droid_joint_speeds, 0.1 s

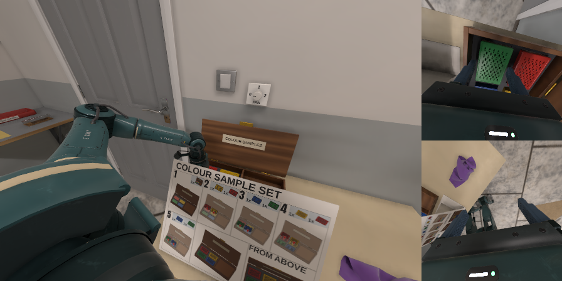R joints 168 70 -135 102 -61 115 -131, 332 -401 415, 0 0 -100, -34 -94 0, 110. L joints 98 72 -122 106 -95 66 -37, 399 380 49, 0 0 -100, 95 32 0, 68. Torso joints 360. Base. Head 40 33. Camera 97 57 548, 64 54 -55, 64 -77 0

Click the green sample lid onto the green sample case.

[0.00, 0.00, 0.00, 0.00, 0.00, 0.00, 0.00, 0.00, -0.02, 0.00, -0.01, -0.01, -0.01, -0.03, 0.00, 0.64, 0.000, 0.000, 0.000, 0.00, 0.00, 0.00]
